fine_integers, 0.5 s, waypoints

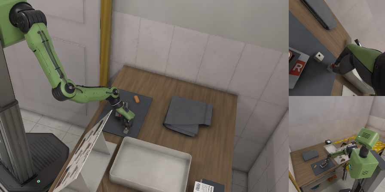R 303 -592 46, -22 -16 -96, 42 -91 6, 1, tips 15 34 125, 16 57 126, 7 44 69, -10 40 61. Camera -573 -1288 1312, 61 42 -67, 65 -76 11
30311,-59222,4640,29361,6366,-3850,74,1480,3450,12473,1631,5659,12570,673,4388,6942,-960,4041,6146

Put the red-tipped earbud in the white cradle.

34200,-53876,11306,28633,7769,-3834,0,1589,3957,12313,1680,5156,12374,672,4386,6808,-958,4115,6092
